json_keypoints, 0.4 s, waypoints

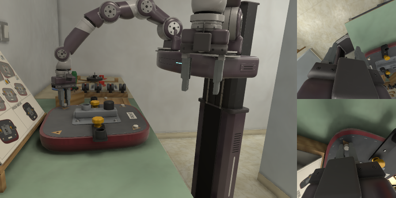R 553 -252 886, 0 -1 -100, -93 -37 0, 17. L 298 404 1073, 0 1 -100, 70 -71 0, 58. Base. Camera 606 806 1156, -40 -89 -23, -92 40 4
{"right": {"points": [553.2, -251.1, 1006.0, 570.6, -244.8, 886.0, 535.9, -258.6, 886.0]}, "left": {"points": [298.0, 403.4, 1193.0, 325.4, 376.5, 1072.9, 270.7, 431.7, 1073.1]}, "base": [0.0, 0.0, 0.000]}

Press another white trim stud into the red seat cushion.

{"right": {"points": [553.2, -251.0, 1001.8, 562.9, -247.9, 881.8, 544.0, -255.4, 881.8]}, "left": {"points": [297.9, 403.3, 1193.0, 325.3, 376.4, 1072.9, 270.5, 431.6, 1073.2]}, "base": [0.1, -0.2, 0.000]}
